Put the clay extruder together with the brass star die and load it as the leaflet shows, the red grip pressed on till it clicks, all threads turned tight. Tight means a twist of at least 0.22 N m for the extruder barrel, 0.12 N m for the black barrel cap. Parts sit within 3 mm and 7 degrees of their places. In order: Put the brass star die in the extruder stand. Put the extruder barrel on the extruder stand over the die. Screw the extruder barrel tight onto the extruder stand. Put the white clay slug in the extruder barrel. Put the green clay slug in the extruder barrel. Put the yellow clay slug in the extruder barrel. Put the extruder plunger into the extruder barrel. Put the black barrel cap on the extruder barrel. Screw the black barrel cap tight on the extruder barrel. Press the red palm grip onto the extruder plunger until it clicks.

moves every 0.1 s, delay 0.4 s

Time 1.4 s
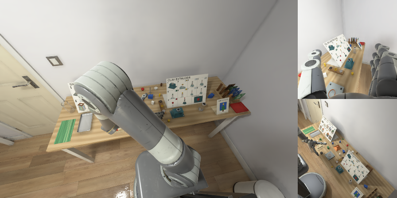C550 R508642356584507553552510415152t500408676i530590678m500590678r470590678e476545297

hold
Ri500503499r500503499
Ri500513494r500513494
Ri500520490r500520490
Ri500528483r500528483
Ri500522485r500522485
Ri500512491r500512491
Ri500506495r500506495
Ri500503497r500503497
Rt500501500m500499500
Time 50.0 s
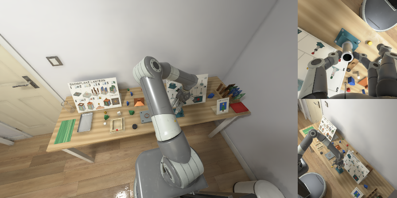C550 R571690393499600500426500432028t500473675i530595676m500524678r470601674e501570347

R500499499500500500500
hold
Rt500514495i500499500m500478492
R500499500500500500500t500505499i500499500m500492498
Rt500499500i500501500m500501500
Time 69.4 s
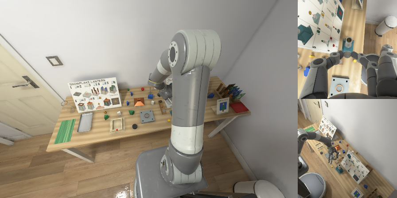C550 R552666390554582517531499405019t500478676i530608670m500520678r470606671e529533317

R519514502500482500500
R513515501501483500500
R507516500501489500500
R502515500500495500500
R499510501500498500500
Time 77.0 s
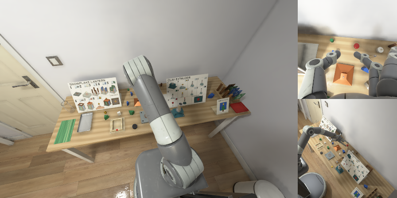C550 R472685454487580559597500523040t500467676i530623658m500530679r470625657e490565338

R466525521501501500500
R475525516
R485522509
R495515504
hold
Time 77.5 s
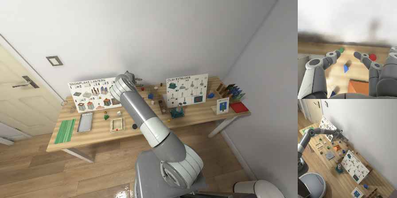C550 R450698467487579559598500521040t500467676i530623658m500530679r470625657e472595341

hold
hold
hold
hold
hold
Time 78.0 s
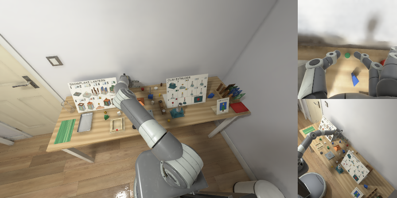C550 R442708471488579560598500520040t500467676i530623658m500530679r470625657e470611343

R501500501
hold
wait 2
R500510500
R501521499
R501526500
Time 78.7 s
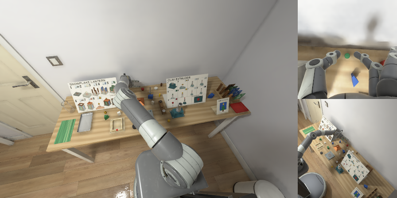C550 R443708472488579560598500520040t500467676i530623658m500530679r470625657e470611343

R500523500
R501520500
R500514500
R500507500
hold
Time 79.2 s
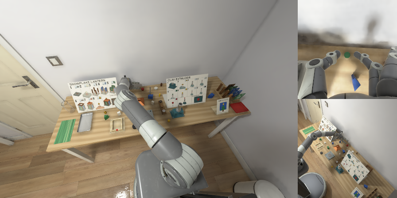C550 R443715472488579560598500520040t500467676i530623658m500530679r470625657e471616344

hold
hold
Rt500505500i500501499m500494500
Rt500506500
Rm500493500
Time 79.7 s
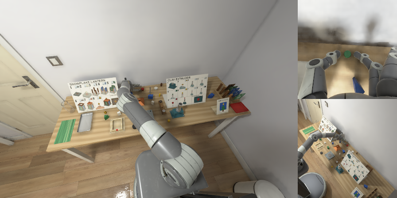C550 R443721472488579560598500520040t500467676i530623658m500530679r470625657e472621345

Rt500506500m500493499
Rt500505500i500502498m500493499
Rt500505500m500494500
Rt500505500m500495500
Rt500502499i500502498m500497499
Rt500504498i500499501m500494497r500496503
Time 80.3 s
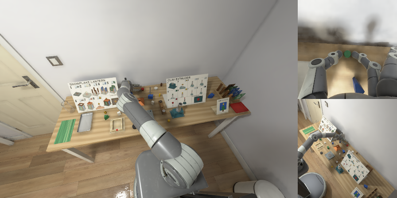C550 R443721472488579560598500520026t500473676i530623659m500523679r470625657e472621345

R500501500i500496503r500493506
Rt500506498i500495504m500492497r500493506
Ri500495504r500492506
Ri500494505
R501498500
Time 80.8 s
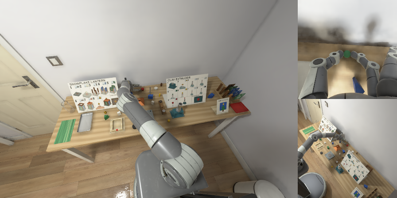C550 R443721472488579560598500520020t500476676i530621660m500519678r470624658e472621345

R501491499500501500500t500505499i500498502r500493504
R504482497500502500500r500493505
R514475492500506500500r500493505
R525473486500510500500
R533473480500513500500
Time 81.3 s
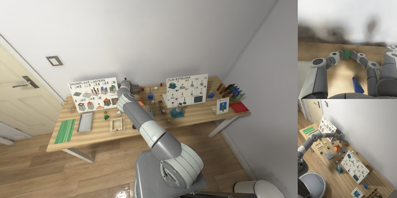C550 R443721472488579560598500520019t500477676i530614666m500519678r470615665e472621345

R538473477500514500500
R540473477500515500500r500500499
R542475477500516499500
R541476476499516499500
R541477475499515499500
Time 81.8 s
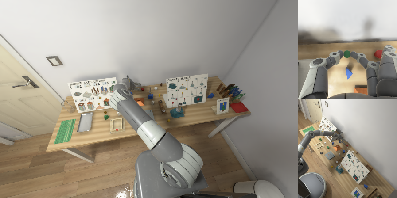C550 R453709466496579561600500507019t500477676i530611668m500519678r470606671e466605338

R542477475500514499500
R542478474500514499500
R541480472499512499500
R541481471499510499500
R542482470500509499500
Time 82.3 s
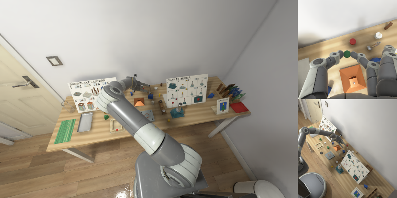C550 R475695452512579560598501479019t500477676i530611668m500519678r470606670e460590326

R542484469500507499500
R541486468499505500500
R542487468499504500500
R544487470500503499500
R544487471500503499500
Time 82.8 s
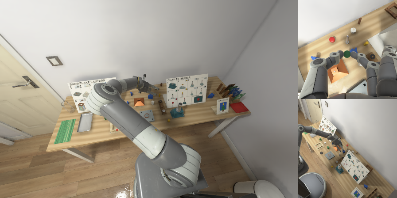C550 R498684437525579557592500460019t500477676i530611668m500519678r470606670e459578317

R546487474499504500500
R547487476499505500500
R547487478499505500500
R547488478500505500500
R547491477500505500500
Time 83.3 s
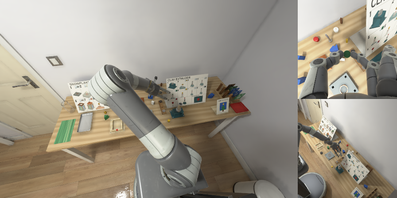C550 R521677420529578555589500454019t500477676i530611668m500519678r470606670e474556314

R548494476499506500500
R546499474499508500500
R543505473500510500500
R538512475500510500500e523498509
R530518480499509499500
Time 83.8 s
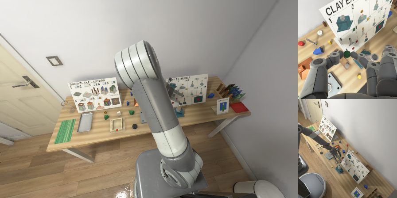C550 R547670407533579552584501446019t500477676i530611668m500519678r470606670e498539314

R517521488499506499500
R506520495500503500500
R502513499
hold
hold
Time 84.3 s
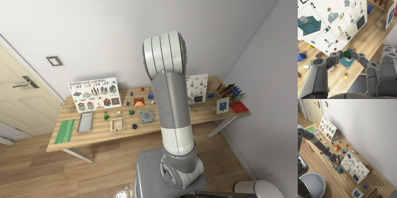C550 R567673394540579547575500434019t500477676i530611668m500519678r470606670e512536317

hold
R500502498503500497500
R499503497507500493500
R498504497510500490500
R497504498511500490500
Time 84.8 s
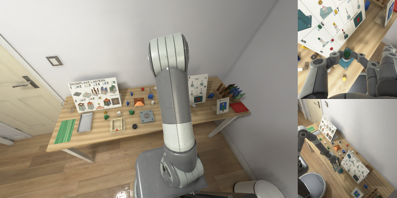C550 R570680392542579545573500431019t500477676i530611668m500519678r470606670e515538322

R497504499509500493500
R498504499505500495500
hold
R500501499
R499501498
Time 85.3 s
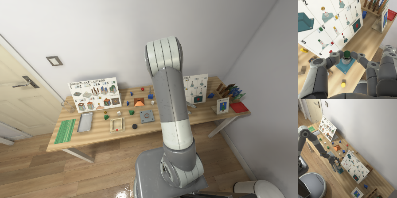C550 R570681391551567554573500431019t500477676i530611668m500519678r470606670e512543327

hold
R499500499499500501500
R500500500497500503500
R502500501494500506500
R503500502491500508500
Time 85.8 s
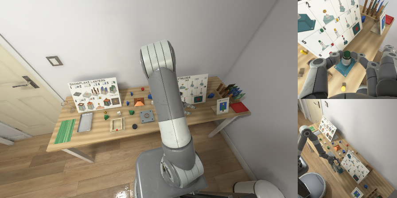C550 R569682391554562557573500431019t500477676i530611668m500519678r470606670e509546329

R503501503491500509500
R502501502492500508500
R501500502495500505500
hold
hold
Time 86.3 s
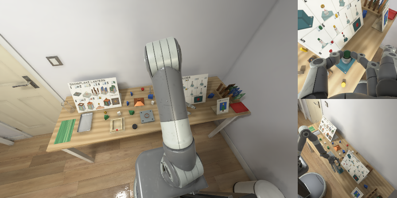C550 R569682391549570551573499431019t500477676i530611668m500519678r470606670e513542326

hold
Rt500503499i500501499m500496499
Rt500500501i500501500m500499500
Rt500498500m500501500
Rt500497500i500501499m500503500
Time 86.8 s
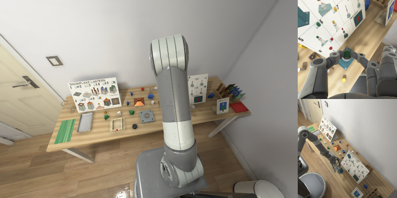C550 R570683392544578546572500431019t500477676i530611668m500519678r470606670e516540325

Rt500496499m500504499
Rt500493500i500503498m500508500r500505497
Rt500495500i500508494r500511493
Rt500497500i500510492r500512492
Ri500509492m500502500r500511492
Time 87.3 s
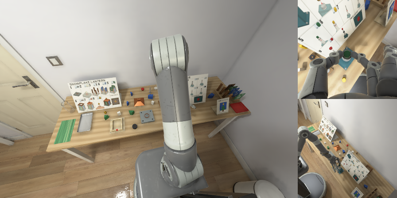C550 R570683392544578546572500431023t500475677i530611668m500521678r470606670e516540325

Ri500506494r500509493
Ri500504496
hold
hold
Rr500501499
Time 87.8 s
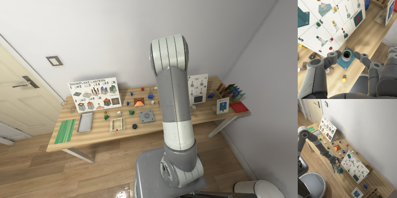C550 R570683392544578546572500431035t500470676i530619662m500528678r470617663e516540325

Ri500501500
R500500499
hold
hold
hold
R499489500t500498500m500502500
